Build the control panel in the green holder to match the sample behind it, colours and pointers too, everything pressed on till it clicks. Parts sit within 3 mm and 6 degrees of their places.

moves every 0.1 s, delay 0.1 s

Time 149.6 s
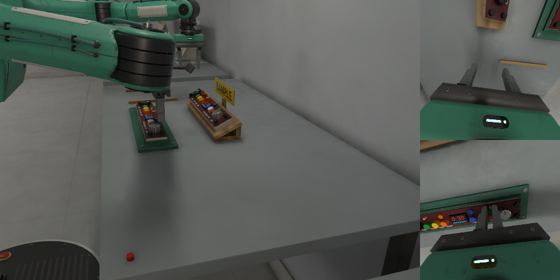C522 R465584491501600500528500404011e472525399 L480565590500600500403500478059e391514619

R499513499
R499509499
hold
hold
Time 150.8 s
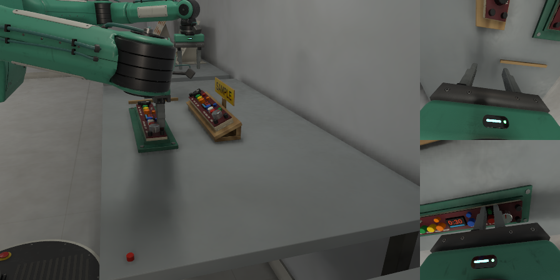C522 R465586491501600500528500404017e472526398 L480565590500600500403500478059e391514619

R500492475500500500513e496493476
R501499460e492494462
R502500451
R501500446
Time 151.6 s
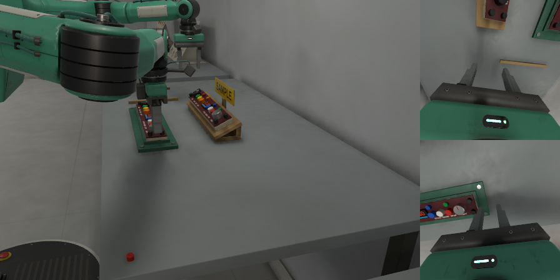C522 R467580459501600500528500404030e462521365 L480565590500600500403500478059e391514619

R502500445e466490454
R501500445
R501499445
R501500445
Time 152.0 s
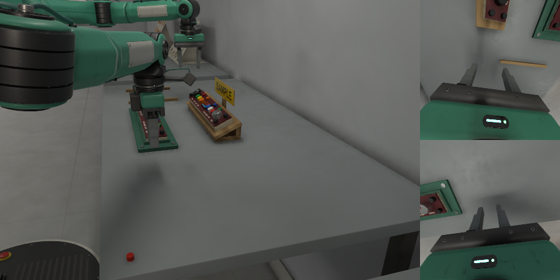C522 R469581435501600500528500404030e447517345 L480565590500600500403500478059e391514619

R502500445
R502500445
R502499446
R502499445
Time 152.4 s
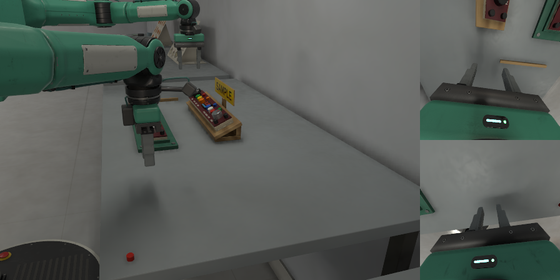C522 R470581412501600500528500404030e428514329 L480565590500600500403500478059e391514619

R502499446
R501500445
R501500446499499501500
R502500446
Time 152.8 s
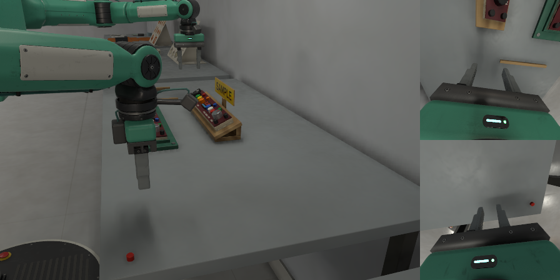C522 R471581388501600500528500404030e410510319 L480565590500600500403500478059e391514619

R502502447
R501509450
R500517456e484499496
R500522471
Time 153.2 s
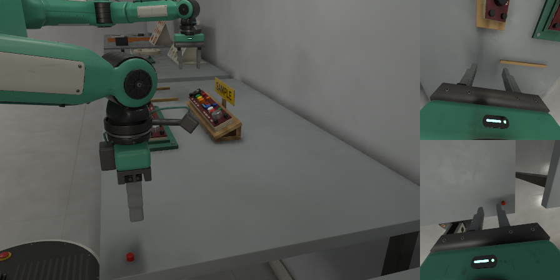C522 R473583366500600500529500404030e397507316 L480565590500600500403500478059e391514618

R500520487
R499512497
hold
R499499501
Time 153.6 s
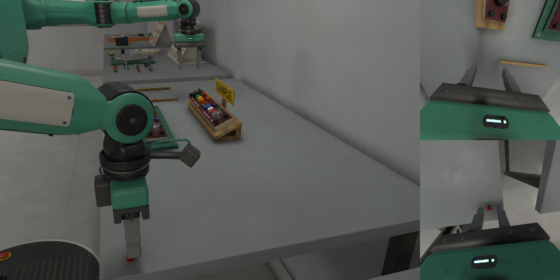C522 R473591358500600500529500404030e395507315 L480565590500600500403500478059e391514618

hold
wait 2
R499498501
R499498502
hold
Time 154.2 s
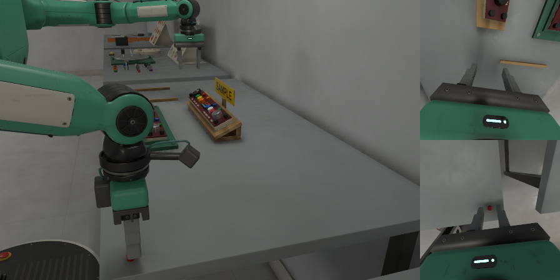C522 R473591358500600500529500404030e395507315 L480565590500600500403500478059e391514618

hold
hold
R499504501
R498509501500500500494
